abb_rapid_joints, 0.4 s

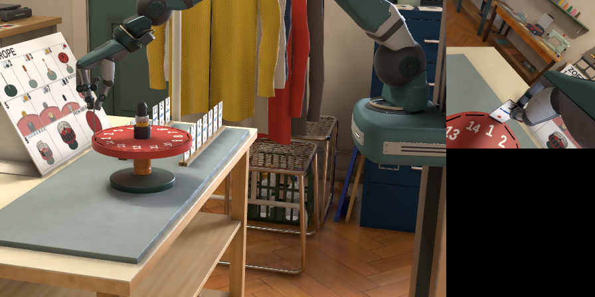R joints -15 35 84 20 10, 718 194 186, 5 12 -99, 99 12 7, 0, tips 15 38 125, 17 52 126, 6 44 69. Torso joints 600. Camera 363 1689 541, 5 -96 -28, -100 -6 2
MoveAbsJ [-14.7,34.9,83.7,20.0,9.8], vmax, fine, tool0;
g_MoveTo 0.0;
Set_thumb [15.2,38.3,124.6];
Set_index [17.0,51.5,125.7];
Set_middle [6.1,44.1,69.2];
Set_torso [600.1];

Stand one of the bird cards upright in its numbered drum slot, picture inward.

MoveAbsJ [-14.6,35.6,83.9,19.6,10.2], vmax, fine, tool0;
Set_thumb [16.1,43.8,123.0];
Set_index [17.8,46.1,124.0];
Set_middle [6.1,44.1,69.0];
